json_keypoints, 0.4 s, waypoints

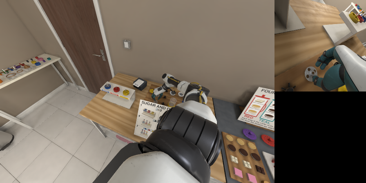R 264 -606 60, 0 0 -100, 66 75 0, 23, tips 15 28 124, 23 65 125, 6 66 125, -10 40 66, -21 39 60. Base. Head -49 47. Camera 42 -68 757, 45 -51 -73, -75 -66 0
{"arm": {"points": [263.9, -606.1, 180.3, 250.5, -622.1, 60.2, 278.5, -589.9, 60.3], "thumb": [15.2, 27.9, 124.2], "index": [23.5, 65.4, 124.9], "middle": [6.0, 66.0, 125.2], "ring": [-9.9, 40.3, 66.2], "little": [-21.3, 39.4, 59.7]}, "base": [0.0, 0.0, 0.000], "head": [-0.854, 0.818]}

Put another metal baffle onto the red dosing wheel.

{"arm": {"points": [265.6, -606.2, 156.1, 252.1, -622.3, 36.0, 280.1, -589.8, 36.2], "thumb": [15.3, 27.7, 124.3], "index": [23.5, 65.2, 124.9], "middle": [6.0, 66.1, 125.2], "ring": [-9.9, 40.0, 65.8], "little": [-20.6, 39.5, 59.0]}, "base": [0.1, 0.0, 0.000]}
